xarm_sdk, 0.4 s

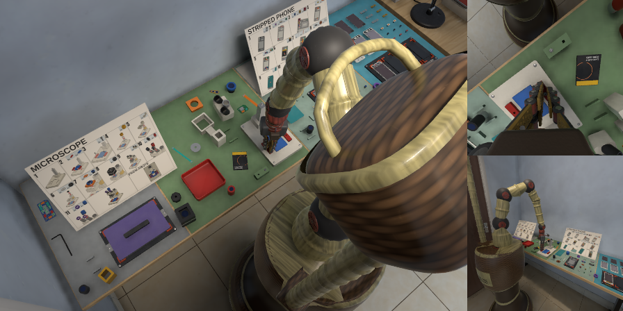R 384 -213 852, 1 0 -100, 69 72 1, 7. Base. Camera 42 404 2092, 29 -35 -89, -73 -68 3
arm.set_servo_cartesian([384.2, -212.7, 851.8, 179.6, 0.5, 136.1])
arm.set_gripper_position(46)
base.move(0.0, 0.0, 0.0)

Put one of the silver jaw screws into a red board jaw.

arm.set_servo_cartesian([387.1, -211.0, 850.3, 179.6, 0.5, 112.6])
arm.set_gripper_position(37)
base.move(0.1, 0.2, 0.0)
